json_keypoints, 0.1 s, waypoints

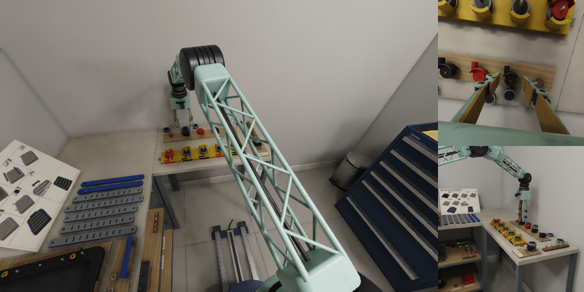R 1040 263 76, -1 0 -100, 1 100 0, 67. Base. Camera 62 196 780, 72 -13 -68, -17 -99 0
{"arm": {"points": [1041.3, 262.8, 195.6, 1039.2, 219.7, 75.6, 1039.9, 306.3, 75.7]}, "base": [0.0, 0.0, 0.000]}

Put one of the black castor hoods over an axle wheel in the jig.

{"arm": {"points": [1038.6, 263.4, 170.8, 1038.8, 220.0, 50.8, 1038.7, 306.7, 50.7]}, "base": [-0.4, 0.0, 0.000]}
